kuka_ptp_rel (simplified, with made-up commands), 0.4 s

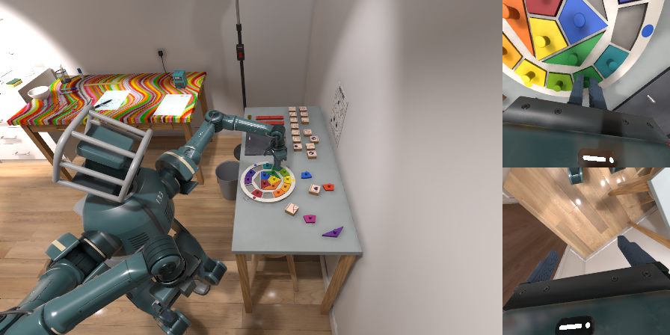R joints 134 32 -103 97 -52 97 -117, 398 -124 282, 0 0 -100, 0 100 0, 110. L joints 75 106 -82 90 -86 83 -143, 265 635 32, 0 0 -100, -80 60 0, 12. Torso joints 277. Base. Camera 697 -232 967, -40 59 -70, 85 53 -4

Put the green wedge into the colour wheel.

L: PTP_REL {A1 -0.01, A2 0.00, A3 -0.02, A4 0.03, A5 -0.06, A6 -0.01, A7 0.06}
L: GRIP(27.8)
